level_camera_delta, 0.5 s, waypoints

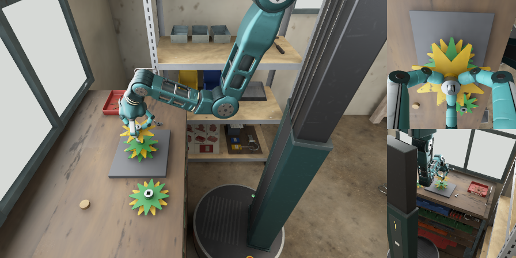R -214 578 622, 0 100 0, 88 0 -47, 28, tips 0 -24 135, 19 11 136, -19 11 136. Base. Camera 1518, 0 67 74, 100 0 0

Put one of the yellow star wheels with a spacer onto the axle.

R500542499500500500485t500513492i481489486m519489486 B500500500
